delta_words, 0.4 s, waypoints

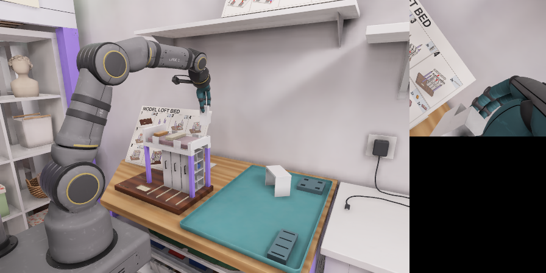R -2 139 947, 5 99 14, 31 -15 94, 26, tips 13 18 104, 20 56 105, 5 57 105. Base. Camera 438, 0 26 97, 100 2 0

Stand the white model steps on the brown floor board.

R left 88 up 99 near 36 cw 26 close 15t501504499i500498500m500500499 B500500500
